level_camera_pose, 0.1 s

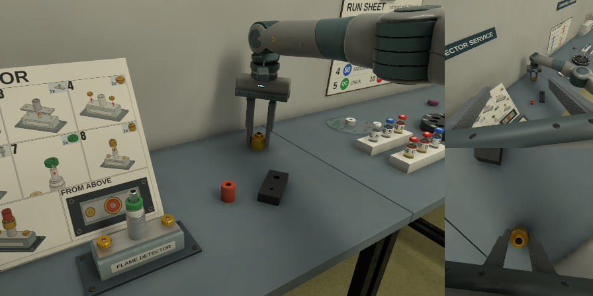R 107 376 783, 0 100 0, -95 0 31, 37. L -97 -188 320, 13 55 82, 99 -5 -12, 128. Camera 402, 1 46 89, 100 -3 0
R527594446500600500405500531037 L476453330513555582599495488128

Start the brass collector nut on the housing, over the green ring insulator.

R525588443500600500404500526027
